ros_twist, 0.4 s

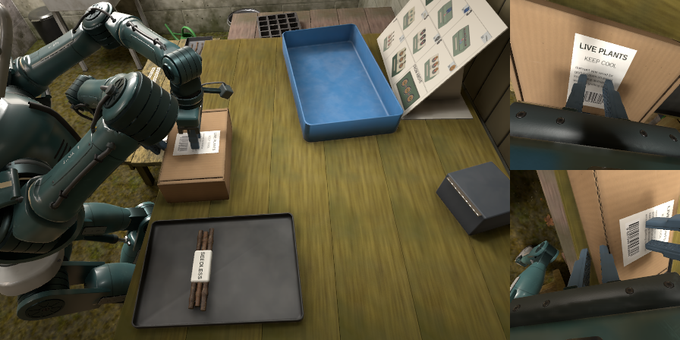R 315 -60 933, 42 -23 -88, 76 -44 48, 16. L 400 -110 954, -9 5 -99, -49 -87 0, 26. Base. Camera 284 -682 1515, 26 56 -78, 85 -51 -8

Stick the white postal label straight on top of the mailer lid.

right_twist: {linear: {x: 0.000, y: 0.000, z: 0.000}, angular: {x: 0.00, y: 0.00, z: 0.00}}
right_gripper: {position: 0.016}
left_twist: {linear: {x: -0.058, y: 0.033, z: -0.003}, angular: {x: 0.00, y: 0.00, z: 0.00}}
left_gripper: {position: 0.026}
cmd_vel: {linear: {x: 0.000, y: 0.000}, angular: {z: 0.000}}
